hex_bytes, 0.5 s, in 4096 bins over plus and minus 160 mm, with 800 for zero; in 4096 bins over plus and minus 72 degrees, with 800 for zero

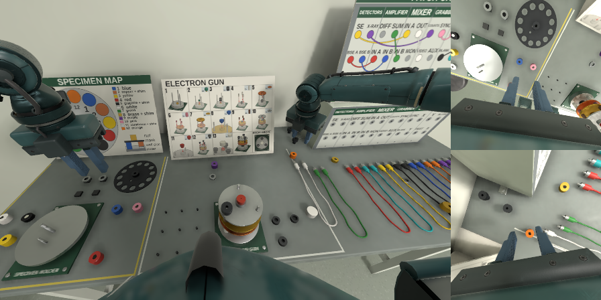R 284 368 473, 24 95 20, 65 0 -76, 40. L -299 273 237, 0 100 0, 97 0 24, 29. Base. Camera 464, 0 68 74, 100 0 0

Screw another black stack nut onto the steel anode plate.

A0562DA5E7EB815845A36800800800800800800BB6800800800
